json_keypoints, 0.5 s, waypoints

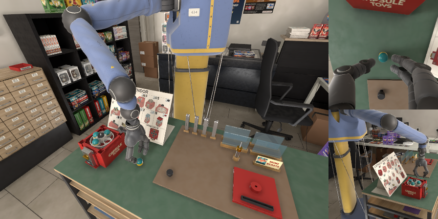R 759 -361 68, 0 1 -100, -91 41 1, 40, tips 0 -32 176, 15 31 178, -15 31 178. Base. Camera 1244 -209 650, -84 -4 -55, -3 100 -2
{"arm": {"points": [759.7, -361.8, 188.1, 786.7, -373.5, 67.9, 731.8, -348.8, 68.2], "thumb": [0.0, -32.1, 176.3], "index": [15.2, 30.6, 177.9], "middle": [-15.2, 30.7, 178.1]}, "base": [0.0, 0.0, 0.000]}

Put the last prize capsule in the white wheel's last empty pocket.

{"arm": {"points": [762.1, -363.6, 155.2, 788.4, -375.4, 34.9, 733.4, -350.8, 35.5], "thumb": [0.0, -30.6, 176.2], "index": [15.2, 28.7, 177.8], "middle": [-15.2, 28.7, 178.1]}, "base": [-0.1, 0.0, 0.000]}
